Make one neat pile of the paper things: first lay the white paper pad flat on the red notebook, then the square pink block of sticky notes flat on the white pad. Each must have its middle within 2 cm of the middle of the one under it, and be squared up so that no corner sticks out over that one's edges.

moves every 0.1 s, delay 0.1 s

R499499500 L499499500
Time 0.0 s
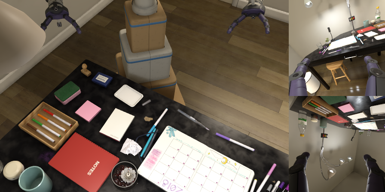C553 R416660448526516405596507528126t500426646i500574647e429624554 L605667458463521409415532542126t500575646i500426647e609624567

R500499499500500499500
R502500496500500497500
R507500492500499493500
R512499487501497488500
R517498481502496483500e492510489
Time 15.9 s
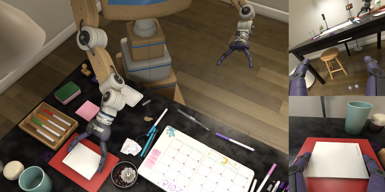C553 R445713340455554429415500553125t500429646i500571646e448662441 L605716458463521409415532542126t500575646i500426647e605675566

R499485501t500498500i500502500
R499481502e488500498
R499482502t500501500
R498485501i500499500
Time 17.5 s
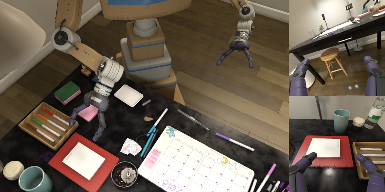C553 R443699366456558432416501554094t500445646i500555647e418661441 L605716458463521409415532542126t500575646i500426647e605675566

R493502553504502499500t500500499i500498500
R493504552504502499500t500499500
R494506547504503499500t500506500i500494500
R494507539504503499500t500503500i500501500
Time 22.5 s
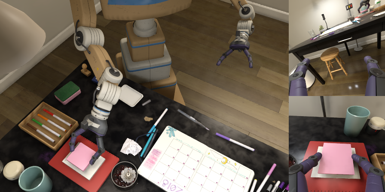C553 R445705340459564435415500553071t500456646i500543647e445660440 L605716458463521409415532542126t500575646i500426647e605675566

hold
R498504500
R498509500
R499511501
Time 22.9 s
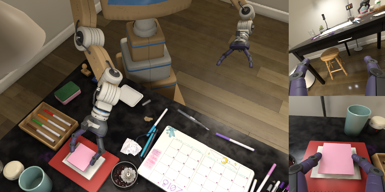C553 R444707340459564435415500553071t500456646i500543647e446660440 L605716458463521409415532542126t500575646i500426647e605675566

R499509502
R499506502
R499503501
R499501501
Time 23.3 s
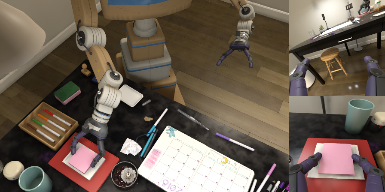C553 R444710340459564435415500553071t500456646i500543647e447660440 L605716458463521409415532542126t500575646i500426647e605675566

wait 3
Rt500506500i500492500
Rt500501500i500500501
Rt500498500i500502500
Rt500496500i500504500
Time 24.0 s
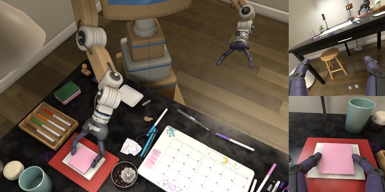C553 R445710340459564435415500553073t500455646i500545647e447660440 L605716458463521409415532542126t500575646i500426647e605675566

R499495501t500489500i500510500
R499491502t500477499i500523499
R500484503t500476500i500527499
R501478506t500484500i500520499
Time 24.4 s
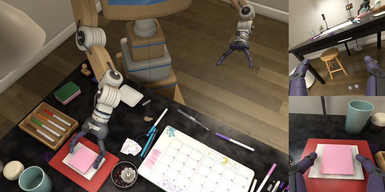C553 R445707340459564435415500553115t500434646i500565647e446661440 L605716458463521409415532542126t500575646i500426647e605675566

R505470512t500494501e487504500
R508466518t500496500
R512468523t500498500
R513473523i500499500
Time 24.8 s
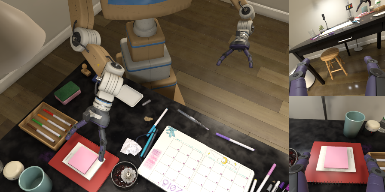C553 R448695347460564435415500553126t500425646i500575646e440662440 L605716458463521409415532542126t500575646i500426647e605675566

R511479520
R507486514
R503492508
hold
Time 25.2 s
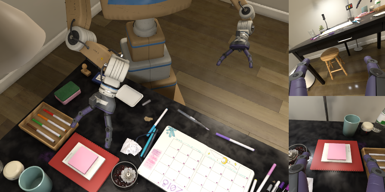C553 R452689352460564435415501553126t500426646i500574646e438661439 L605716458463521409415532542126t500575646i500426647e605675566

R499498502
hold
hold
hold
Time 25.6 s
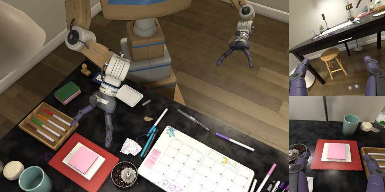C553 R452689353459564435415500553126t500426646i500574646e437660439 L605716458463521409415532542126t500575646i500426647e605675566

hold
hold
hold
hold
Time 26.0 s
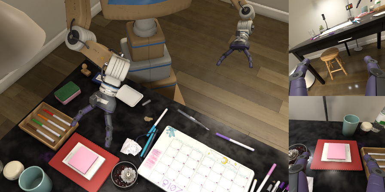C553 R452689353459564435415500553126t500426646i500574646e437660439 L605716458463521409415532542126t500575646i500426647e605675566

hold
hold
hold
hold
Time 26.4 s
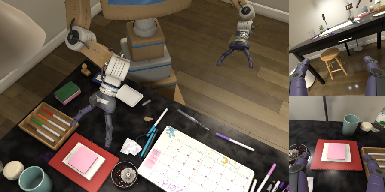C553 R452689353459564435415500553126t500426646i500574646e437660439 L605716458463521409415532542126t500575646i500426647e605675566

done
